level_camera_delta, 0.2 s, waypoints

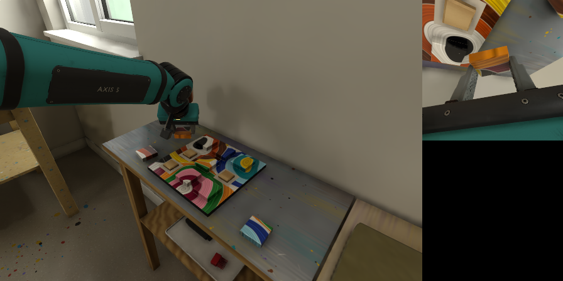R -91 380 634, 2 86 52, -100 0 4, 51. Camera 448, 0 55 83, 100 0 0

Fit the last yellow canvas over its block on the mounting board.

R493499473500477500492
